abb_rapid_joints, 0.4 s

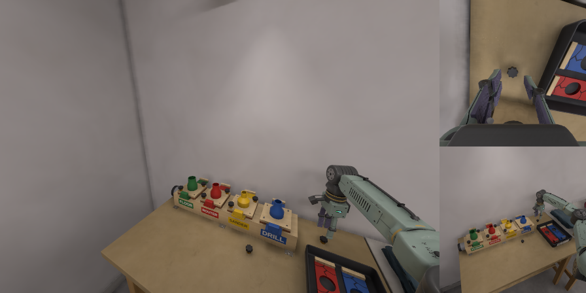R joints 43 101 -90 61 100 -95 96, 858 -135 73, 0 0 -100, -97 -22 0, 44. Torso joints 594. Base. Camera 239 42 569, 85 43 -29, 45 -89 0
MoveAbsJ [43.3,101.0,-90.1,61.5,99.8,-95.0,95.7], vmax, fine, tool0;
g_MoveTo 44.2;
Set_torso [593.6];
Set_base [0.0,0.0,0.0];

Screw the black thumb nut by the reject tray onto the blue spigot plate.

MoveAbsJ [43.9,97.8,-90.9,63.1,97.5,-92.6,96.4], vmax, fine, tool0;
Set_base [-0.1,0.0,0.0];
